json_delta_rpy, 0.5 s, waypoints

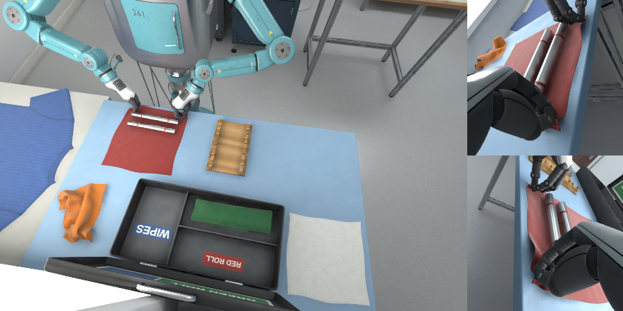R 296 -104 863, 1 3 -100, 53 84 3, 0, tips 15 47 120, 20 55 123, 4 53 122. L 304 114 863, 2 -2 -100, -71 71 -3, 0, tips 14 -48 120, 21 -55 124, 4 -54 122. Base. Camera 894 385 1683, -46 -4 -89, -14 99 3

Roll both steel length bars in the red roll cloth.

{"right": {"position": {"x": 1.5, "y": 1.4, "z": 0.2}, "rotation": {"roll": 0.0, "pitch": 0.0, "yaw": -0.8}, "thumb": {"thumb_x": 3.1, "thumb_y": 14.8, "thumb_z": -6.0}, "index": {"index_x": -0.6, "index_y": -13.0, "index_z": -5.0}, "middle": {"middle_x": 0.9, "middle_y": -3.1, "middle_z": -0.9}}, "left": {"position": {"x": 0.5, "y": -0.2, "z": -0.9}, "thumb": {"thumb_x": 3.0, "thumb_y": -12.9, "thumb_z": -6.0}, "index": {"index_x": -0.6, "index_y": 12.5, "index_z": -5.1}, "middle": {"middle_x": 0.1, "middle_y": 1.5, "middle_z": -0.6}}, "base": {"forward": -0.1, "left": 0.0, "turn_left": 0.0}}
